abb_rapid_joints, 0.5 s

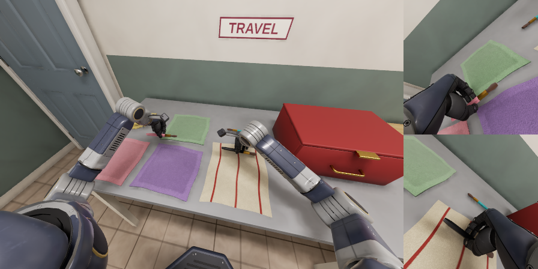R joints 22 61 -67 88 28 -86 52, 575 -66 836, 0 0 -100, 100 -1 0, 9, tips 16 33 124, 22 57 126, 4 57 124, -13 55 122, -28 54 109. L joints 56 62 -59 94 47 -85 19, 557 311 886, 0 0 -100, -100 -1 0, 9, tips 16 -33 125, 21 -58 126, 4 -57 125, -13 -55 122, -28 -55 109. Torso joints 469. Base. Head 12 43. Camera 115 18 1336, 72 15 -68, 20 -98 0
T_ROB_R: MoveAbsJ [21.6,61.0,-67.4,88.4,28.4,-86.3,51.9], vmax, fine, tool0;
T_ROB_R: g_MoveTo 9.4;
T_ROB_R: Set_thumb [15.7,33.0,124.1];
T_ROB_R: Set_index [21.6,57.5,126.1];
T_ROB_R: Set_middle [3.9,57.3,124.4];
T_ROB_R: Set_ring [-12.9,55.2,121.9];
T_ROB_R: Set_little [-27.7,53.9,109.3];
T_ROB_L: MoveAbsJ [56.5,61.8,-58.9,94.3,46.6,-84.6,19.4], vmax, fine, tool0;
T_ROB_L: g_MoveTo 9.5;
T_ROB_L: Set_thumb [15.5,-33.2,124.6];
T_ROB_L: Set_index [21.4,-58.1,126.1];
T_ROB_L: Set_middle [3.7,-57.4,124.6];
T_ROB_L: Set_ring [-12.9,-54.6,121.8];
T_ROB_L: Set_little [-28.0,-54.5,109.3];
Set_torso [469.2];
Set_base [0.0,0.0,0.0];
Set_head [11.6,42.6];

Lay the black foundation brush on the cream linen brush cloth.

T_ROB_R: MoveAbsJ [21.6,59.0,-68.8,88.7,26.6,-85.2,53.0], vmax, fine, tool0;
T_ROB_R: g_MoveTo 0.0;
T_ROB_R: Set_thumb [15.0,50.1,118.2];
T_ROB_R: Set_index [19.9,45.7,121.3];
T_ROB_R: Set_middle [4.1,55.2,123.7];
T_ROB_R: Set_ring [-12.5,52.5,120.8];
T_ROB_R: Set_little [-27.6,54.4,109.3];
T_ROB_L: MoveAbsJ [49.9,61.0,-62.2,100.2,41.9,-87.7,30.4], vmax, fine, tool0;
T_ROB_L: g_MoveTo 0.0;
T_ROB_L: Set_thumb [15.0,-50.4,119.0];
T_ROB_L: Set_index [20.0,-45.8,121.3];
T_ROB_L: Set_middle [4.1,-54.2,123.7];
T_ROB_L: Set_ring [-12.6,-52.1,120.7];
T_ROB_L: Set_little [-27.8,-55.2,109.3];
Set_base [-0.2,0.1,0.0];
